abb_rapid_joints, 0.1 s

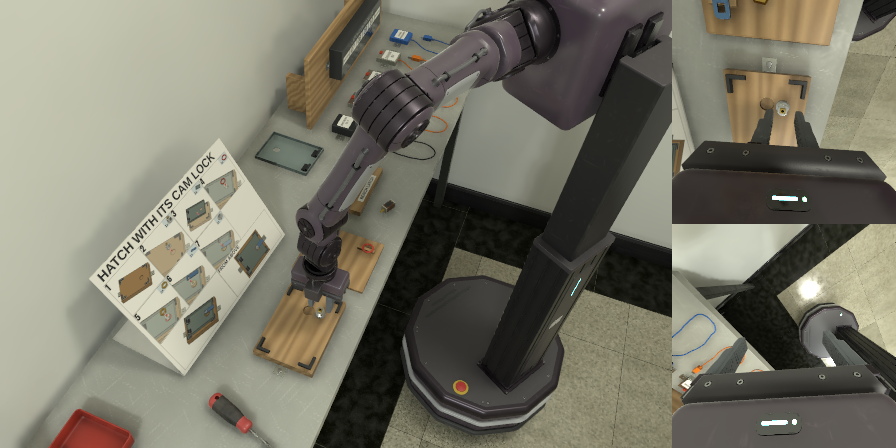R joints 97 80 -120 109 -67 -6 -153, 375 -398 1038, 0 0 -100, -100 0 0, 110. L joints 48 108 -120 96 -19 6 19, 92 592 930, 0 0 -100, -86 -51 0, 30. Torso joints 936. Base. Camera -464 971 2025, 51 -38 -78, -60 -80 1
T_ROB_R: MoveAbsJ [96.7,80.4,-120.4,108.8,-66.7,-6.4,-153.3], vmax, fine, tool0;
T_ROB_R: g_MoveTo 110.0;
T_ROB_L: MoveAbsJ [48.3,107.6,-119.9,95.6,-19.3,6.1,19.3], vmax, fine, tool0;
T_ROB_L: g_MoveTo 30.0;
Set_torso [936.1];
Set_base [0.0,0.0,0.0];

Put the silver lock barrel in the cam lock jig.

T_ROB_R: MoveAbsJ [96.7,80.4,-120.4,108.7,-66.7,-6.4,-153.3], vmax, fine, tool0;
T_ROB_L: MoveAbsJ [48.3,106.1,-120.8,94.5,-18.3,6.2,19.9], vmax, fine, tool0;
Set_base [0.0,-0.1,0.0];
